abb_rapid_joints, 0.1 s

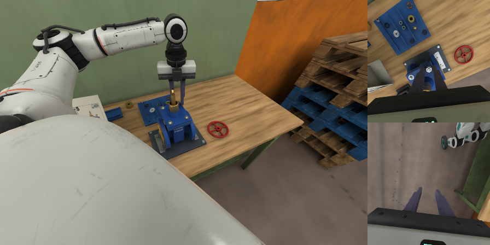R joints -8 125 1 72 125 -92 9, 382 -588 1128, 0 0 -100, 40 92 0, 45. L joints 98 66 -90 104 95 -97 -96, 437 343 986, -1 0 -100, 71 -71 -1, 26. Torso joints 364. Base. Head 40 49. Camera 130 50 1330, 50 43 -75, 64 -76 0
T_ROB_R: MoveAbsJ [-8.3,124.8,0.5,71.6,125.5,-92.5,8.9], vmax, fine, tool0;
T_ROB_R: g_MoveTo 45.4;
T_ROB_L: MoveAbsJ [98.1,65.5,-89.7,104.2,95.4,-97.0,-96.0], vmax, fine, tool0;
T_ROB_L: g_MoveTo 25.9;
Set_torso [363.6];
Set_base [0.0,0.0,0.0];
Set_head [40.1,48.7];

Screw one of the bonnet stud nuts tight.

T_ROB_R: MoveAbsJ [-8.2,124.8,0.5,71.6,125.4,-92.5,8.9], vmax, fine, tool0;
T_ROB_L: MoveAbsJ [98.1,65.5,-89.7,104.2,95.4,-97.0,-96.1], vmax, fine, tool0;
T_ROB_L: g_MoveTo 0.0;
